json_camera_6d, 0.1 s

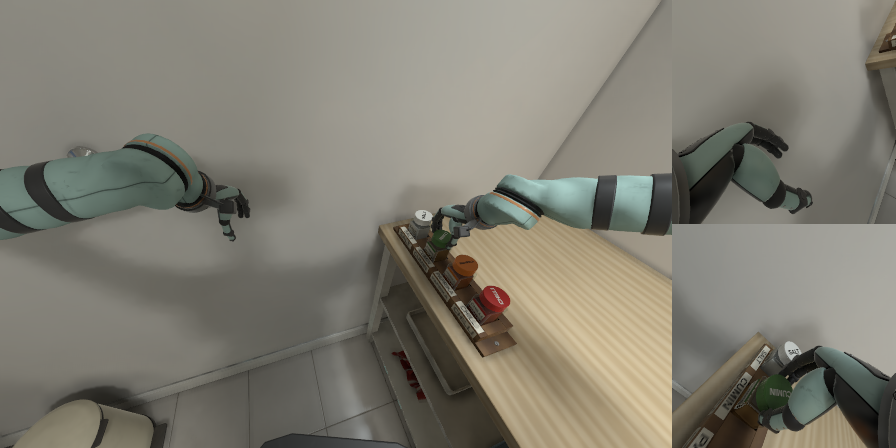R 258 30 543, 1 73 68, -19 -67 72, 42, tips 13 10 105, 18 65 106, 3 64 106. L -204 0 468, 1 73 68, -6 68 -73, 55, tips 13 -6 105, 18 -74 106, 4 -73 105. Base. Camera 494, -1 -73 -68
{"right": {"position": [0.258, 0.030, 0.543], "rotation": [-0.982, 0.135, -0.133, -0.189, -0.669, 0.719], "gripper": 0.042, "thumb": [0.013, 0.010, 0.105], "index": [0.018, 0.065, 0.106], "middle": [0.003, 0.064, 0.106]}, "left": {"position": [-0.204, 0.000, 0.468], "rotation": [0.998, 0.035, -0.053, -0.063, 0.680, -0.731], "gripper": 0.055, "thumb": [0.013, -0.006, 0.105], "index": [0.018, -0.074, 0.106], "middle": [0.004, -0.073, 0.105]}, "base": [0.000, 0.000, 0.000]}

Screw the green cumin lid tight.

{"right": {"position": [0.258, 0.031, 0.543], "rotation": [-0.983, 0.129, -0.131, -0.184, -0.669, 0.720], "gripper": 0.025, "thumb": [0.013, 0.024, 0.103], "index": [0.017, 0.059, 0.104], "middle": [0.004, 0.061, 0.104]}, "left": {"position": [-0.204, 0.000, 0.467], "rotation": [0.998, 0.036, -0.052, -0.063, 0.680, -0.731], "gripper": 0.055, "thumb": [0.014, -0.005, 0.105], "index": [0.018, -0.074, 0.106], "middle": [0.004, -0.073, 0.105]}, "base": [0.000, 0.000, 0.000]}
